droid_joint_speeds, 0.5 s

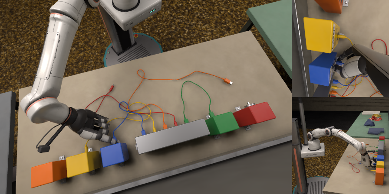R joints 51 65 41 7 87 55, 693 -491 886, 74 55 -38, -26 -28 -92, 1, tips 37 65 172, 34 114 183, 9 62 105, -14 57 94, -30 56 85. Torso joints 479. Base. Camera 815 -382 1510, -28 16 -94, 60 80 -4

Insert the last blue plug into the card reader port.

[0.04, 0.04, -0.08, -0.04, 0.08, -0.04, 0.99, -0.008, -0.041, 0.018, 0.000, 0.000, 0.000, 0.000, 0.000, 0.000, 0.000, 0.000, 0.000, 0.000, 0.000, 0.000, 0.000, 0.001, 0.000, -0.001]
